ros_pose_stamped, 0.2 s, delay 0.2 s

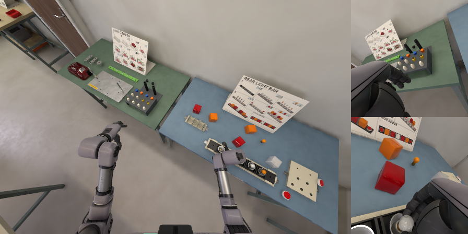R 313 -392 51, 0 0 -100, 19 -98 0, 21, tips 11 28 124, 22 64 126, 5 64 126, -12 43 55, -28 40 51. L 400 309 232, 0 0 -100, -100 0 0, 96, tips 15 12 123, 26 -105 124, 5 -106 125, -16 -106 122, -40 -102 103. Base. Head 0 66. Camera 220 0 892, 41 0 -91, 0 -100 0
right_pose: {position: {x: 0.3130, y: -0.3919, z: 0.0513}, orientation: {x: 0.995, y: 0.098, z: 0.002, w: 0.000}}
right_gripper: {position: 0.0206}
right_thumb: {thumb_x: 0.0111, thumb_y: 0.0283, thumb_z: 0.1236}
right_index: {index_x: 0.0219, index_y: 0.0638, index_z: 0.1258}
right_middle: {middle_x: 0.0050, middle_y: 0.0639, middle_z: 0.1258}
right_ring: {ring_x: -0.0118, ring_y: 0.0428, ring_z: 0.0553}
right_little: {little_x: -0.0277, little_y: 0.0399, little_z: 0.0509}
left_pose: {position: {x: 0.4003, y: 0.3093, z: 0.2315}, orientation: {x: 0.707, y: -0.707, z: 0.000, w: 0.000}}
left_gripper: {position: 0.0960}
left_thumb: {thumb_x: 0.0150, thumb_y: 0.0120, thumb_z: 0.1231}
left_index: {index_x: 0.0259, index_y: -0.1055, index_z: 0.1244}
left_middle: {middle_x: 0.0050, middle_y: -0.1062, middle_z: 0.1253}
left_ring: {ring_x: -0.0161, ring_y: -0.1063, ring_z: 0.1217}
left_little: {little_x: -0.0397, little_y: -0.1020, little_z: 0.1032}
base: {forward: 0.0000, left: 0.0000, turn_left: 0.000}
head: {pan: 0.001, tilt: 1.149}

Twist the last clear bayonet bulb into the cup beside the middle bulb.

right_pose: {position: {x: 0.3143, y: -0.3943, z: 0.0866}, orientation: {x: 0.995, y: 0.101, z: 0.001, w: 0.000}}
right_gripper: {position: 0.0397}
right_thumb: {thumb_x: 0.0143, thumb_y: 0.0190, thumb_z: 0.1248}
right_index: {index_x: 0.0231, index_y: 0.0763, index_z: 0.1251}
right_middle: {middle_x: 0.0050, middle_y: 0.0750, middle_z: 0.1258}
right_ring: {ring_x: -0.0117, ring_y: 0.0396, ring_z: 0.0617}
right_little: {little_x: -0.0277, little_y: 0.0389, little_z: 0.0549}
left_pose: {position: {x: 0.4003, y: 0.3094, z: 0.2316}, orientation: {x: 0.707, y: -0.707, z: 0.000, w: 0.000}}
left_thumb: {thumb_x: 0.0150, thumb_y: 0.0119, thumb_z: 0.1231}
left_index: {index_x: 0.0259, index_y: -0.1054, index_z: 0.1244}
base: {forward: 0.0001, left: -0.0002, turn_left: 0.000}
